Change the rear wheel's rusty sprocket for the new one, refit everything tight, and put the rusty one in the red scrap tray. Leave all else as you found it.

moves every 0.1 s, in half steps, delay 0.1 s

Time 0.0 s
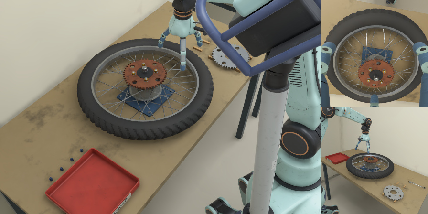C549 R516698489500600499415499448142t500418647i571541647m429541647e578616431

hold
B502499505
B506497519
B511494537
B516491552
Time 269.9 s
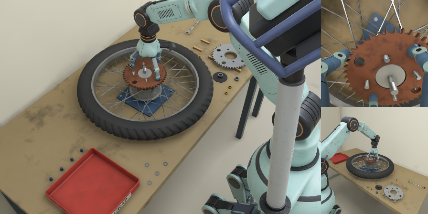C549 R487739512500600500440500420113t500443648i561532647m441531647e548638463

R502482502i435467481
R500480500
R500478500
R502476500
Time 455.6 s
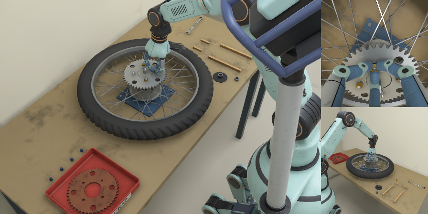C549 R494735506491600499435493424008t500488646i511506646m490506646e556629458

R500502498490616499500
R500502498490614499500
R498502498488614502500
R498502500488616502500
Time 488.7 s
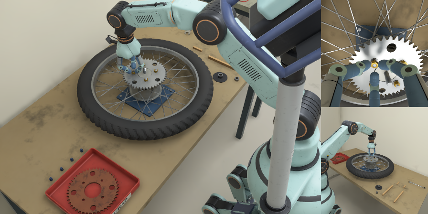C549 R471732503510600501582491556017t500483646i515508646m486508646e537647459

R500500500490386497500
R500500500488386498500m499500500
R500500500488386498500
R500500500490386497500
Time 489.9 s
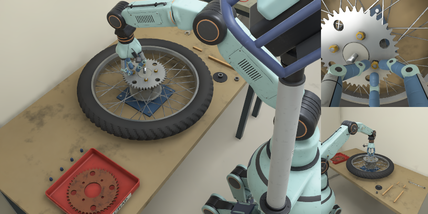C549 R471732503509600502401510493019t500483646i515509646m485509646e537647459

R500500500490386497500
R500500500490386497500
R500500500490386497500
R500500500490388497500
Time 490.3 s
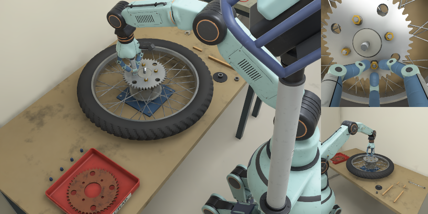C549 R471732503510600501442507419019t500483646i515509646m485509646e537647459

R500500500490386497500
R500502500490394497500
R500510500494434499500
R500516500498476500500
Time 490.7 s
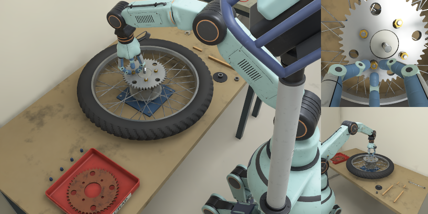C549 R471732503510600501517500401019t500483646i515509646m485509646e537647459

R500514500
R500508500
R500504500
hold
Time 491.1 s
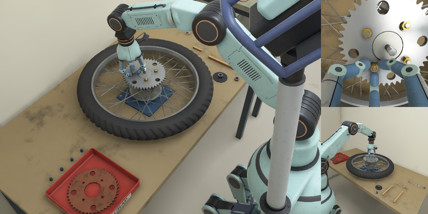C549 R471735503509600502522500402019t500483646i515509646m485509646e537648460

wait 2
Rt500505500i497498500m504498500
hold
Ri496498500m504498500
Rt500499500i496498500m505498500
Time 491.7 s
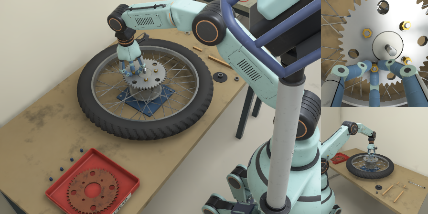C549 R471735503509600502521500402013t500486647i513507646m487507647e537648460

Rt500499500i496498500m504498500
Rt500501499i499499499m501500499
Rt500505498i495497497m505497497
Rt500509496i491495494m509495494
R500500500502526500500i490495495
R500500500506572501500m509495495
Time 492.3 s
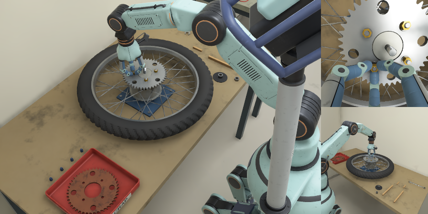C549 R471735503509600502521500402009t500487646i511506646m490506646e537648460

R500500500510604503500
R500500500510614503500
R500500500510614503500
R500500500510616503500
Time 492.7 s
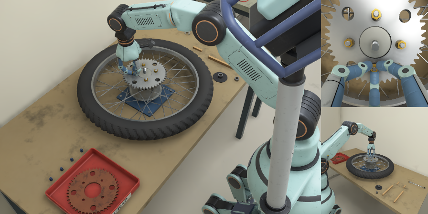C549 R471735503509600501456505411009t500487646i511506646m490506646e537648460

R502500500510614503500
R502500500512616502500
R500500498510614501500
R500500498510614503500
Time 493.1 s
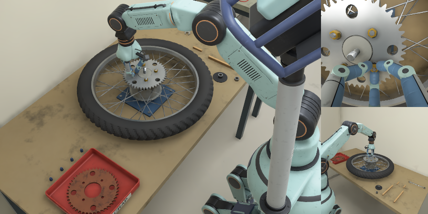C549 R471735503509600502403509478009t500487646i510506646m490506646e537648460

R500500500510614503500
R500500498510614503500
R500500498510614503500
R500500498510614503500
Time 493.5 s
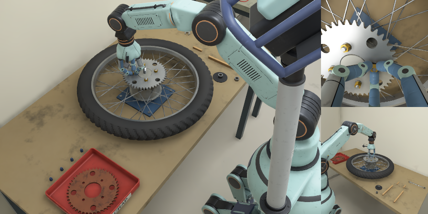C549 R471735503509600501421507560008t500487646i510506646m489506646e537648460

R500500500512616502500
R500500500512614502500
R500500498510616503500
R500500498510614503500i493496496m511495494
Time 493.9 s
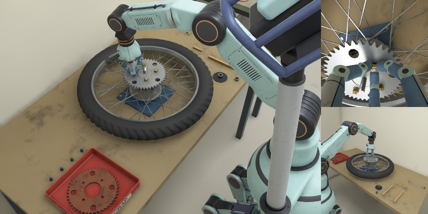C549 R471735503509600502495499600008t500488646i510507646m489506647e537648460

R500500500510616503500
R500500500510616503500
R500500500510614503500
R500500500512614502500i491495495m510493494
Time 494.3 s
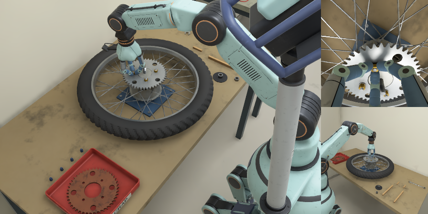C549 R471735503509600501573492568009t500488646i511507646m490507647e537648460

R500500500512616502500
R500500500510614503500
R500500500508588501500
R500500500504544499500
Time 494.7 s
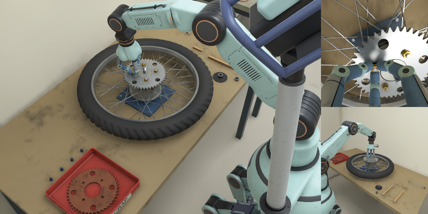C549 R471735503509600502599491489008t500488646i511507646m490507646e537648460

hold
hold
Rt500505498i493497496m507496496
R500496500t500502500i497499499m502499499
R500488500t500499500i501500500m499501500
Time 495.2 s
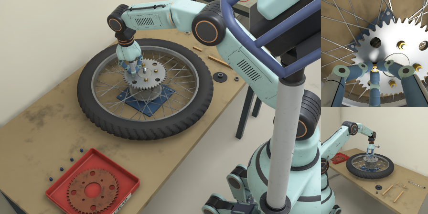C549 R471735503510600501595491470009t500488646i511507646m490507646e537648460

R500480500500492500500t500497500i503502500m497502500
R500484500496452501500t500497499
R500494500492410499500m496502500
R500500500490390497500t500498500i502501500m497501500
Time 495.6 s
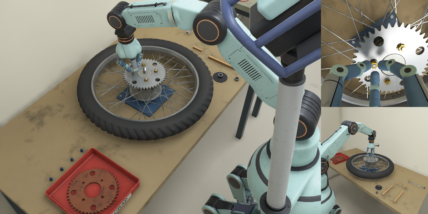C549 R471732503509600502599491494015t500485646i513508646m487508646e537647459

R500500500488384498500
R500500500488384498500t500499501
R500500500490386497500
R500500500490386497500
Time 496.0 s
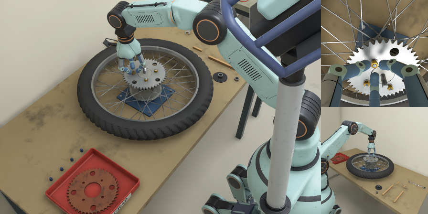C549 R471732503509600501568493573019t500483646i515509646m485509646e537647460

R500500500490386497500t500499500
R500500500490384497500
R500500500490386497500
R500500500488388498500
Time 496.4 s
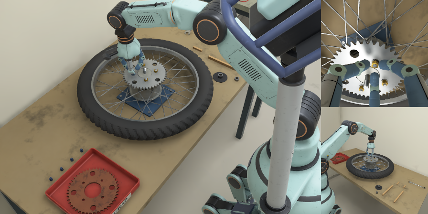C549 R471732503509600502488499599019t500482647i515509646m485509646e537647459

R500500500488386498500
R500500500490386497500
R500500500490384497500
R500500500490384497500
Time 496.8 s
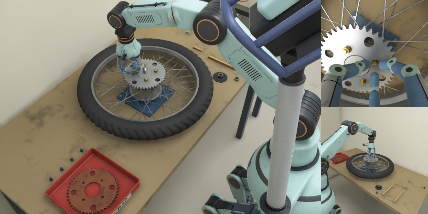C549 R471732503509600501417507555019t500482647i515509646m485509646e537647459

R500500500490386497500
R500500500490386497500
R500500500490386497500
R500500500490386497500
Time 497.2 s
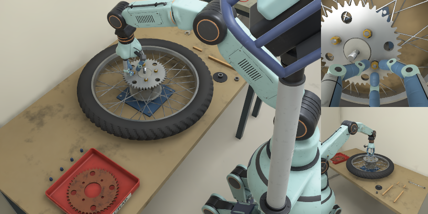C549 R471732503509600502405509472019t500482647i515509646m485509646e538647459

R500500500490386497500
R500500500489384495500
R500500500489384495500
R500500500488386498500
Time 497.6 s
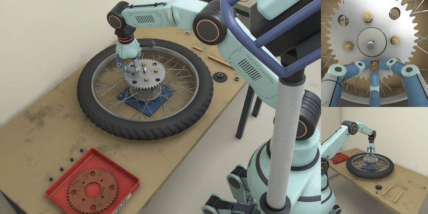C549 R471732503510600502461505408019t500482647i515509646m485509646e537647459

R500502500490394497500
R500510500494434499500
R500516500498478500500
R500514500
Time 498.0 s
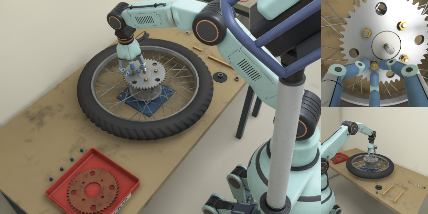C549 R471734503510600501521499402019t500482647i515509646m485509646e537647460

R500508500
R500504500
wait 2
Rt500505500i497498500m504497500
hold
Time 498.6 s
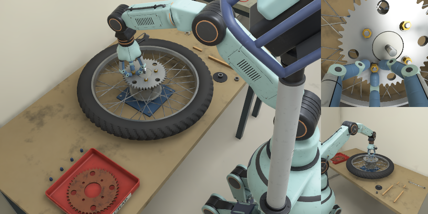C549 R471735503509600501521499402019t500482647i515509646m485509646e537648460

Rt500505500i497498500
Rt500505500i496498500m504498500
Rt500500499i496498500m502499500
Rt500502499i499499499
Rt500505497i495497497m505497497
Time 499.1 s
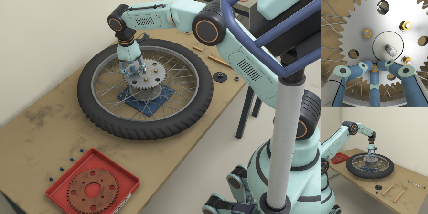C549 R471735503509600502521500402011t500486647i511507647m489506647e537648460

Rt500509496i492495494m509495494
R500502500502526500500i491495495m510494494
R500500500506572501500
R500500500510602503500
R502500500510614503500
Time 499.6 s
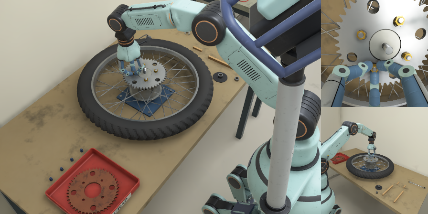C549 R471735503510600501496502400009t500488646i511506646m490506646e537648460

R502500498510614503500
R500500498510614503500
R500500500510614503500
R500500500510614501500
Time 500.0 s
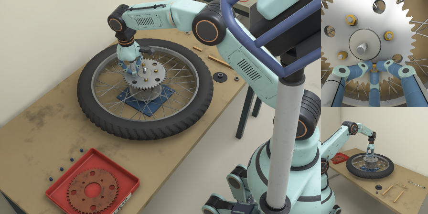C549 R471735503509600501421508439008t500487646i510506646m490506646e537648460

R500500498510614501500
R500500498512614502500
R500500498512614502500
R500500498510616503500
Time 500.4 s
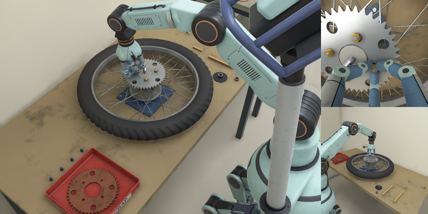C549 R471735503510600502402509520008t500487646i510506645m490506646e537648460

R500500500510614503500
R500500500510614503500
R500500498512616502500
R500500498512614502500i494495496m509493494
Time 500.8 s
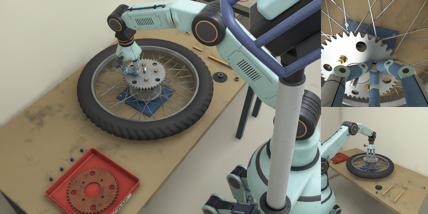C549 R471736503510600501453503588008t500488646i510506645m489506646e537648460

R500500500510614503500
R500500500510614503500
R500500500512614502500
R500500500512614502500
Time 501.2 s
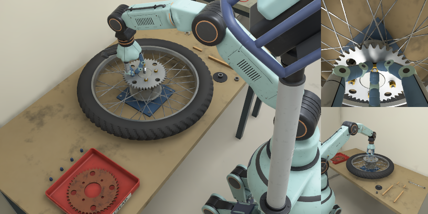C549 R471735503510600501537495593009t500488646i511507646m489506646e537648460

R500500500510614503500
R500500500510614503500i491495496
R500502500512614502500
R500502500512616502500
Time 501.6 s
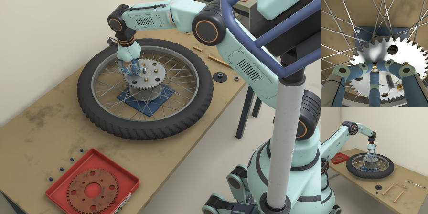C549 R471735503509600501594491531009t500488646i512506646m490506646e537648460

R500500500508588501500
R500500500504542499500
hold
R500502500500502500500
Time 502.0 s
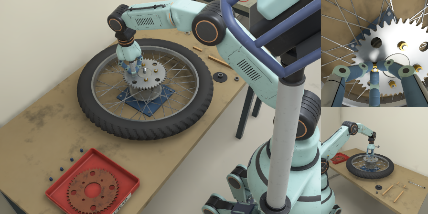C549 R471735503509600501595491470008t500488646i512507646m490506646e537648460

hold
hold
R502500500t500503499i495498498m504497498
R502498500t500500501i499500500m501500500
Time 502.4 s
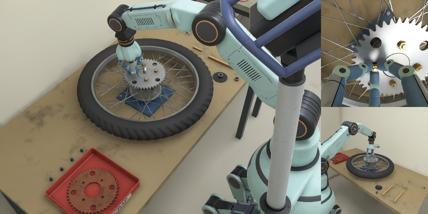C549 R471735503509600501595492469008t500489646i512507646m490506646e537648460

R500488500t500498500i502501500m498501500
R500480500500492500500t500497500i503502500m497502500
R500484500496452499500t500498499
R500496500492408497500t500497500m497501500
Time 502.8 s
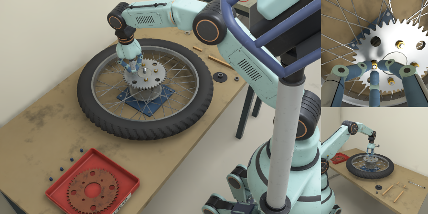C549 R471733503509600502597491477014t500486646i514508647m488507646e537647460

R500500500490390497500m498501500
R500500500488386498500t500498500
R500500500488386498500
R500500500490386497500
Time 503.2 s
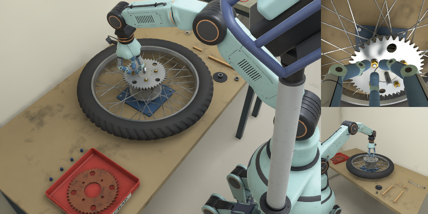C549 R471733503510600501583491556018t500483646i515509647m486508646e537647460

R500500500490386497500m499500500
R500500500490386497500
R500500500488386498500
R500500500488386498500
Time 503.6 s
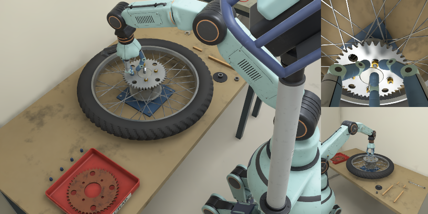C549 R471733503510600502511497599019t500483646i515509647m485509646e537647459

R500500500490386497500
R500500500490386497500
R500500500488384498500
R500500500488386498500
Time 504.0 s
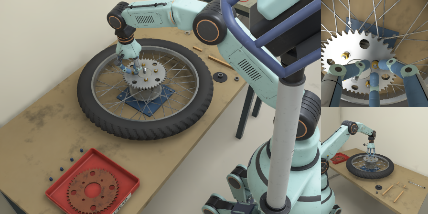C549 R471733503510600502431505572019t500483646i515509647m485509646e537647459

R500500500490386497500
R500500500490386497500
R500500500490384497500
R500500500488386498500
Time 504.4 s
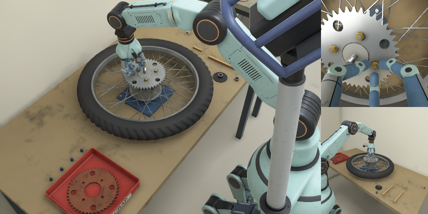C549 R471732503509600502401510493019t500483646i515509647m485509646e537647459

R500500500488386498500
R500500500490386497500
R500500500490386497500
R500500500490386497500
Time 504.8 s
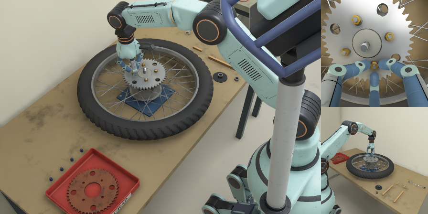C549 R471732503509600501441507419019t500483646i515509647m485509646e537647460

R500500500490384497500
R500502500490394497500
R500510500494434499500
R500516500
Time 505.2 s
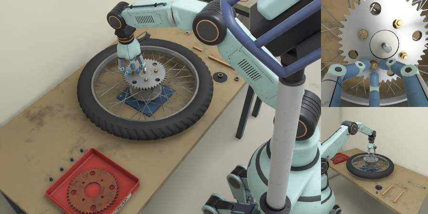C549 R471733503510600501517500402019t500483646i515509647m485509646e537647460

R500514500
R500510500
R500504500500500500500
hold
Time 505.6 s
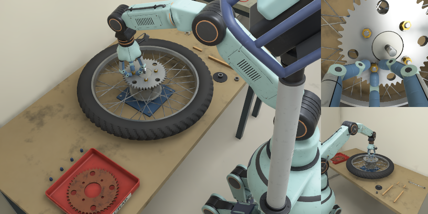C549 R471735503509600502521499402019t500483646i515509647m485508646e537648460

hold
Rt500504501i495497500m503499501
hold
Rt500505500i495497500m504498501
Rt500502499i495497499m504498500
Rt500501499i499500499m504497500
